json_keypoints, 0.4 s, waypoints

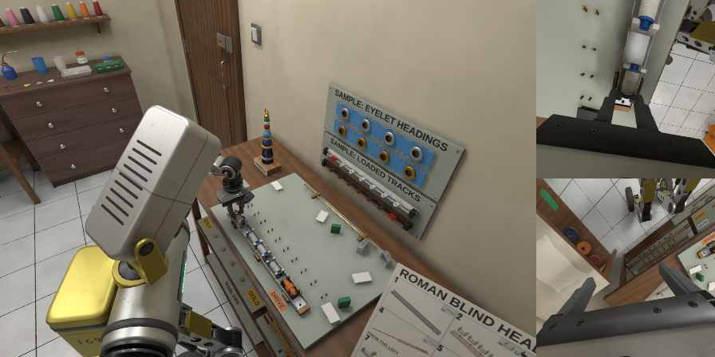R 270 -299 315, 0 0 -100, 0 100 0, 110. L 215 405 70, 0 0 -100, -90 -43 0, 31. Base. Camera 259 -367 862, 8 77 -64, 99 -11 -1
{"right": {"points": [269.9, -299.5, 435.0, 269.9, -364.4, 314.9, 269.9, -234.4, 315.0]}, "left": {"points": [214.8, 404.7, 190.2, 192.5, 393.7, 70.1, 238.4, 415.6, 70.3]}, "base": [0.0, 0.0, 0.000]}

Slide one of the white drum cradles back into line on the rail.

{"right": {"points": [270.0, -299.6, 434.9, 270.0, -364.5, 314.8, 270.0, -234.5, 314.9]}, "left": {"points": [215.7, 405.7, 184.8, 195.1, 395.2, 64.9, 235.5, 415.1, 64.6]}}
